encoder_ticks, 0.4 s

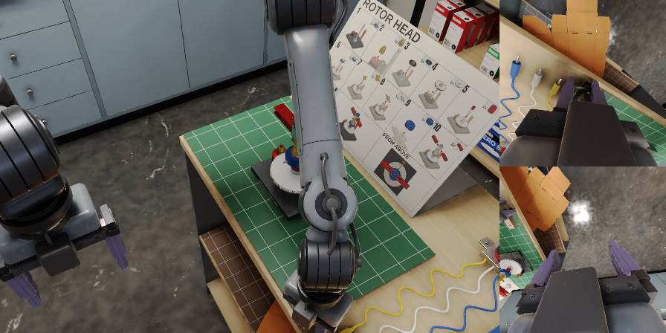R joints -17 7 -18 119 7 -101 12, 313 -168 1127, 0 0 -100, 0 -100 0, 94. L joints 18 -2 -24 36 -9 -52 -36, 419 128 862, 0 0 -100, -92 -39 0, 32. Torso joints 785. Base. Camera 644 -109 1619, -58 31 -75, 48 88 0
1856,2129,1843,3407,2127,896,2190,94,2248,2029,1773,2457,1946,1451,1634,32,785,0,0,2048

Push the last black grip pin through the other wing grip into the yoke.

1856,2129,1843,3407,2127,896,2190,94,2128,2091,1818,2715,1888,1327,1658,0,785,0,0,2048
